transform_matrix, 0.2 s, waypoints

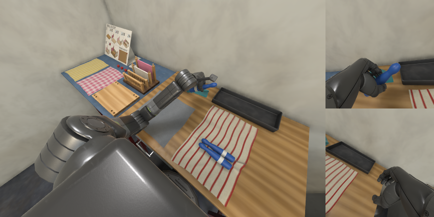R 498 -279 1024, 0 17 -99, 100 -1 0, 42, tips 15 18 124, 21 75 126, 4 75 126, -12 76 122, -27 78 109. L 587 198 942, 39 -27 -88, -88 -39 -27, 20, tips 16 -26 125, 21 -61 126, 4 -62 126, -13 -62 121, -28 -57 109. Base. Head 40 49. Camera 75 49 1365, 46 42 -78, 64 -76 -3
right matrix: 0.013 1.000 0.000 0.498 0.985 -0.013 0.171 -0.279 0.171 -0.002 -0.985 1.024; gripper: 0.042; thumb: 0.015 0.018 0.124; index: 0.021 0.075 0.126; middle: 0.004 0.075 0.126; ring: -0.012 0.076 0.122; little: -0.027 0.078 0.109
left matrix: 0.267 -0.880 0.392 0.587 -0.881 -0.388 -0.271 0.198 0.391 -0.273 -0.879 0.942; gripper: 0.020; thumb: 0.016 -0.026 0.125; index: 0.021 -0.061 0.126; middle: 0.004 -0.062 0.126; ring: -0.013 -0.062 0.121; little: -0.028 -0.057 0.109
base: 0.000 0.000 0.000
head: 0.701 0.863

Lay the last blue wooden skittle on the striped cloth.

right matrix: 0.013 1.000 0.001 0.498 0.985 -0.013 0.172 -0.279 0.172 -0.001 -0.985 1.024; middle: 0.004 0.076 0.126
left matrix: 0.218 -0.924 0.315 0.577 -0.933 -0.292 -0.212 0.165 0.288 -0.248 -0.925 0.937; gripper: 0.006; thumb: 0.017 -0.043 0.121; index: 0.021 -0.052 0.123; middle: 0.005 -0.056 0.124; ring: -0.013 -0.060 0.121; little: -0.028 -0.056 0.109
